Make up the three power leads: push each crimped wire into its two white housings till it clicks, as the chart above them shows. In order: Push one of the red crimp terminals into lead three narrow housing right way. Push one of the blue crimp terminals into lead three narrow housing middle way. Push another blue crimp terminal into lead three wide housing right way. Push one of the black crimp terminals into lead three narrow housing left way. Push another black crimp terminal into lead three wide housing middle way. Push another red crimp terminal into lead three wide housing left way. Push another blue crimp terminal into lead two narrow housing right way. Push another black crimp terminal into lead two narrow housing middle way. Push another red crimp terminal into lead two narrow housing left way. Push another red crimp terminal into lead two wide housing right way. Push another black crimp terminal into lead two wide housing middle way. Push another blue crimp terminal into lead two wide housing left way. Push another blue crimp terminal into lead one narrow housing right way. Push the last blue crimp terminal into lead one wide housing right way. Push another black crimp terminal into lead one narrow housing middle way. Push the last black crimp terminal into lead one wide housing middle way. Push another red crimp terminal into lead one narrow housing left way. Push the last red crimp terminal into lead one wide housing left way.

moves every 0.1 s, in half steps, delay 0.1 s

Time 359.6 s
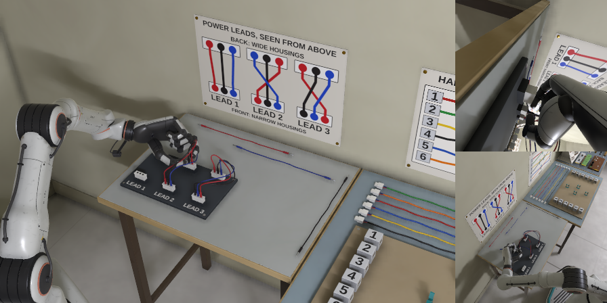C541 R455805598567535435571495570006t524548655i525588657m509562600r486558588l469556580e378717533

R489472519528502515500m500500503r500500503l500500502
R496474519538508523500r500500503l500500502
R502478515542510527500r500500503l500500503
R505482515544512528500r500499502
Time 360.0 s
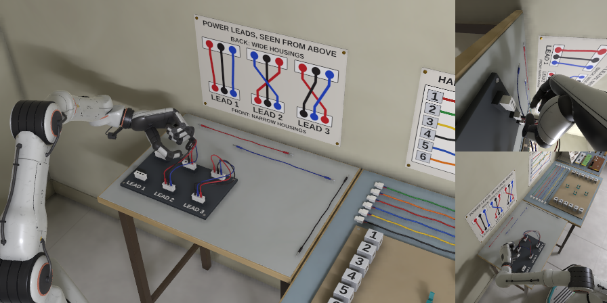C541 R453801603559557443574489566004t524548655i525586657m509561605r486558592l469556582e378711528

R507484516542512527500r500499502
R510484515542514527500l501499501
R509486512545516527500
R509488512543516526500
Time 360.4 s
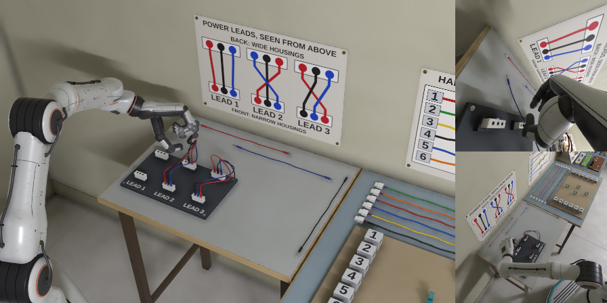C541 R453800607540583460583486554004t524548655i525586657m509561605r486557594l470555585e381705521

R512488512541516525500
R512490512540518526500
R512490512540520526500
R513490513541522525500
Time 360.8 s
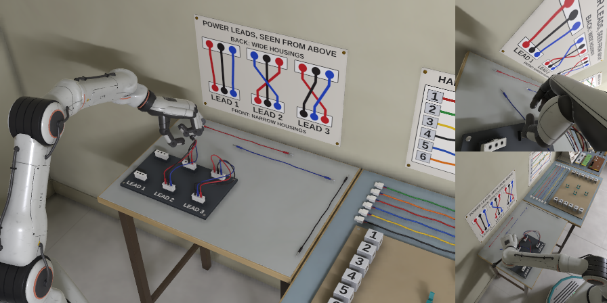C541 R454799612518597484592489537004t524548655i525586657m509561605r486557594l470555585e384700514

R514490515539522524500
R518492517538520523500
R522490522534518518500
R522488525523514512500
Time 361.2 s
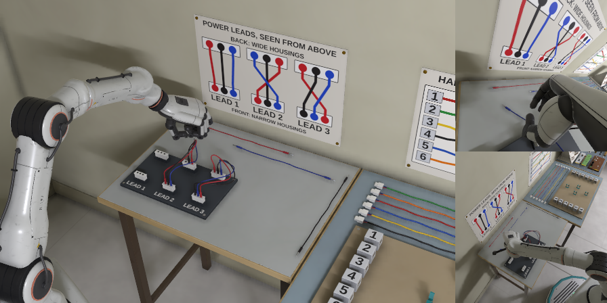C541 R457798618500599511598498520004t524548655i525586657m509561605r486557594l470555585e388698510

R513492517513506505500
R505496503
hold
hold
